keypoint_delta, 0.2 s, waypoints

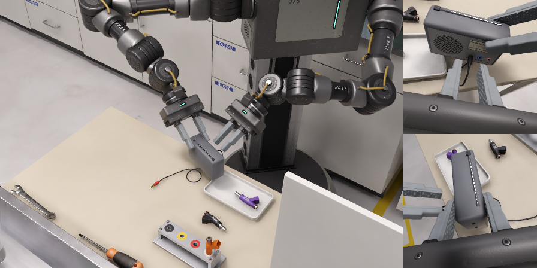R -6 1006 1076, 46 59 -66, -82 0 -57, 40. L 60 1025 1088, -68 56 -46, -57 -1 82, 24. Camera 1103, 0 67 74, 100 0 0

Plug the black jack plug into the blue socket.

R500500500492499494508499506 L486514492500501498500500498
